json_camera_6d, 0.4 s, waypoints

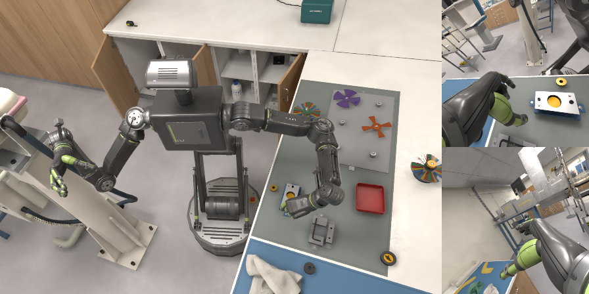R -459 99 996, 86 45 -23, -46 52 -72, 96, tips 15 -12 123, 21 106 124, 4 106 125, -13 107 122, -28 104 102. L 289 241 1234, 9 37 92, 98 -21 -1, 47, tips 15 -4 124, 16 -90 125, 6 -44 74, -10 -40 66, -22 -39 59. Base. Camera 1280, -15 -59 -79
{"right": {"position": [-0.459, 0.099, 0.996], "rotation": [0.208, -0.726, -0.655, -0.460, 0.519, -0.721], "gripper": 0.096, "thumb": [0.015, -0.012, 0.123], "index": [0.021, 0.106, 0.124], "middle": [0.004, 0.106, 0.125], "ring": [-0.013, 0.107, 0.122], "little": [-0.028, 0.104, 0.102]}, "left": {"position": [0.289, 0.241, 1.234], "rotation": [-0.193, -0.904, 0.382, 0.977, -0.212, -0.008], "gripper": 0.047, "thumb": [0.015, -0.004, 0.124], "index": [0.016, -0.090, 0.125], "middle": [0.006, -0.044, 0.074], "ring": [-0.010, -0.040, 0.066], "little": [-0.022, -0.039, 0.059]}, "base": [0.000, 0.000, 0.000]}

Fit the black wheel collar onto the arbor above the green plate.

{"right": {"position": [-0.459, 0.100, 0.996], "rotation": [0.208, -0.726, -0.655, -0.460, 0.518, -0.721], "gripper": 0.096, "thumb": [0.015, -0.012, 0.123], "index": [0.021, 0.106, 0.124], "middle": [0.004, 0.106, 0.125], "ring": [-0.013, 0.107, 0.122], "little": [-0.028, 0.104, 0.102]}, "left": {"position": [0.297, 0.274, 1.208], "rotation": [-0.572, -0.746, 0.341, 0.820, -0.516, 0.246], "gripper": 0.047, "thumb": [0.015, -0.004, 0.124], "index": [0.016, -0.090, 0.125], "middle": [0.006, -0.044, 0.074], "ring": [-0.010, -0.040, 0.066], "little": [-0.021, -0.039, 0.059]}, "base": [0.000, 0.000, 0.000]}
